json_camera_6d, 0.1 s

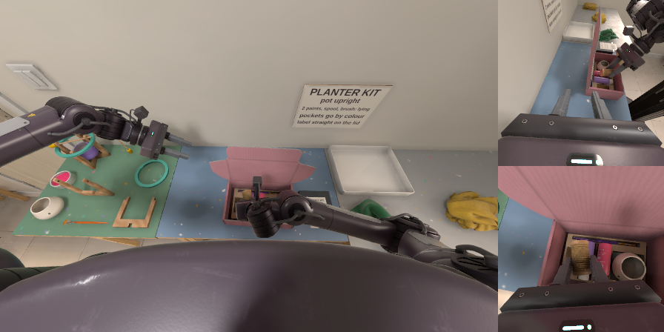R -2 130 607, -18 0 98, 98 -10 18, 35. L -210 -53 557, 82 28 50, 3 85 -52, 40. Base. Head 0 58. Camera 685, 0 -53 -85
{"right": {"position": [-0.002, 0.130, 0.607], "rotation": [-0.099, -0.995, -0.016, 0.979, -0.101, 0.176], "gripper": 0.035}, "left": {"position": [-0.210, -0.053, 0.557], "rotation": [0.575, -0.439, -0.691, 0.026, 0.853, -0.521], "gripper": 0.040}, "base": [0.000, 0.000, 0.000], "head": [0.001, 1.014]}

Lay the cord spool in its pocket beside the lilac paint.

{"right": {"position": [-0.026, 0.131, 0.612], "rotation": [-0.001, -1.000, 0.026, 0.998, 0.001, 0.055], "gripper": 0.031}, "left": {"position": [-0.211, -0.053, 0.557], "rotation": [0.575, -0.439, -0.690, 0.026, 0.853, -0.521], "gripper": 0.040}, "base": [0.000, 0.000, 0.000], "head": [0.001, 1.014]}
